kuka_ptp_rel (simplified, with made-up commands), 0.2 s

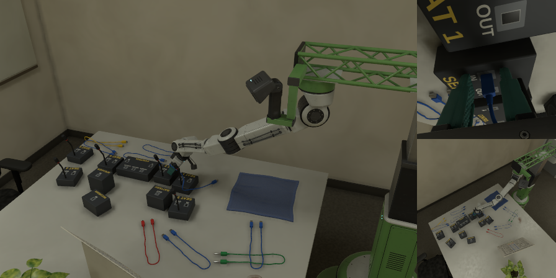R joints -18 62 88 36 -55 -39 -29, 1037 -68 66, 53 -1 -85, 3 100 0, 34. Torso joints 528. Base. Camera 149 1478 1314, 34 -79 -51, -92 -38 -3

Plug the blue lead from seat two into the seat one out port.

PTP_REL {A1 -2.01, A2 0.67, A3 1.12, A4 4.27, A5 1.49, A6 -1.83, A7 -2.73}
